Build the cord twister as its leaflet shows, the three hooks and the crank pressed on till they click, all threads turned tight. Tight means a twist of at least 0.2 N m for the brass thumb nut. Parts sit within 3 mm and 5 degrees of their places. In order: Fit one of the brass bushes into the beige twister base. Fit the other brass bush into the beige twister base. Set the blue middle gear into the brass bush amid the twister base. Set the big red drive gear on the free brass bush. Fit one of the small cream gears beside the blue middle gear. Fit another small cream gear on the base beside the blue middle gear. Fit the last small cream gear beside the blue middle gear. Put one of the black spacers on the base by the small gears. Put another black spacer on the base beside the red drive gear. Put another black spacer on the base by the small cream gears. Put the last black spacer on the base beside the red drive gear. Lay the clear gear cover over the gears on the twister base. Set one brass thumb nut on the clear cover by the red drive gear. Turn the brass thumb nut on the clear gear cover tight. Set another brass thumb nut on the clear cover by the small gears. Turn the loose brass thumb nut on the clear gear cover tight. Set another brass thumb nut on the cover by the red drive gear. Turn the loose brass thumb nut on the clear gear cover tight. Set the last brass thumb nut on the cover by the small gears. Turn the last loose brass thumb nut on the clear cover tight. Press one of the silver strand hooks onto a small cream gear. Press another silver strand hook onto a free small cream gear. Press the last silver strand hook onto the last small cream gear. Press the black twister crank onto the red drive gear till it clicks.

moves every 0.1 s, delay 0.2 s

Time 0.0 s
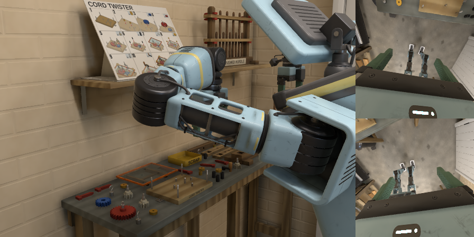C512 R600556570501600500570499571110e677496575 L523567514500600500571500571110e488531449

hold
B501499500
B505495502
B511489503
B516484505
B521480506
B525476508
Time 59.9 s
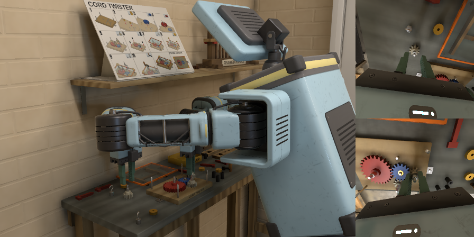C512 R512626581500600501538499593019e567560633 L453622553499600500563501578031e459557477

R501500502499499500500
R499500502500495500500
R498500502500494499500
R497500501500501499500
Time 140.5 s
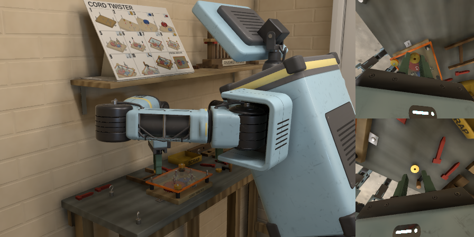C512 R543623614500600500490500599036e609557652 L481611551499600500476500597024e459551478

L485515517
L492516509
L497513503
L500511500
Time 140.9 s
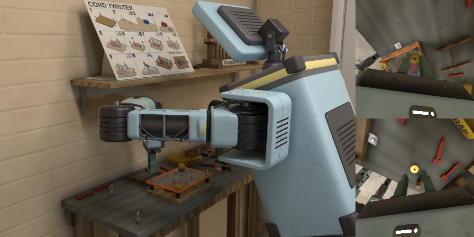C512 R543623614500600500490500599036e609557652 L475615559500600499476501597024e460552484

L500510500
hold
L500502500
hold
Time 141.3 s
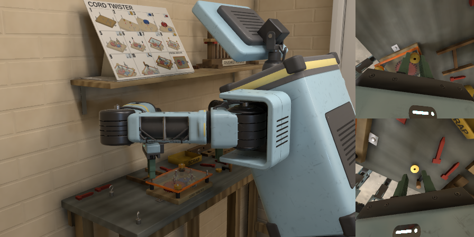C512 R543623614500600500490500599036e609557652 L475620559499600499476500597024e460555485

hold
L500504500
L500508500
L500506500e500499501
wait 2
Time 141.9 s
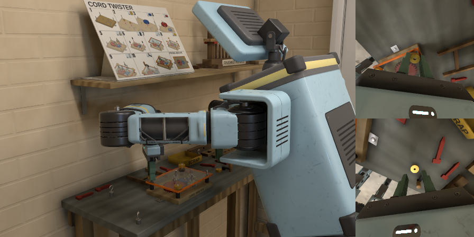C512 R543623614500600500490500599036e609557652 L475621559499600499476500597024e460556485

hold
L500501500500500500512
hold
hold
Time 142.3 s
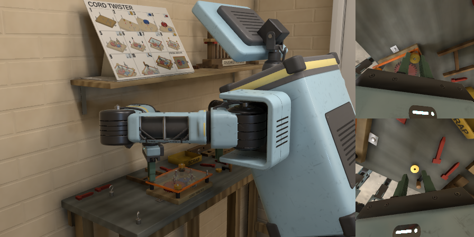C512 R543623614500600500490500599036e609557652 L474622559499600500476500597024e460555485

hold
L496500501
L489502503
L486502505
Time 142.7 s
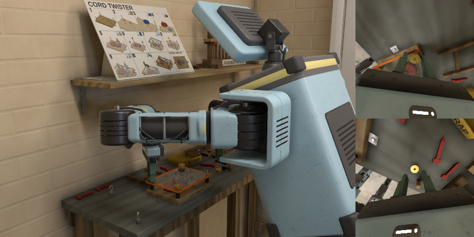C512 R543623614500600500490500599036e609557652 L475622559499600499476500597036e460556485

L488501505
L491500510
L494500518
L499500520
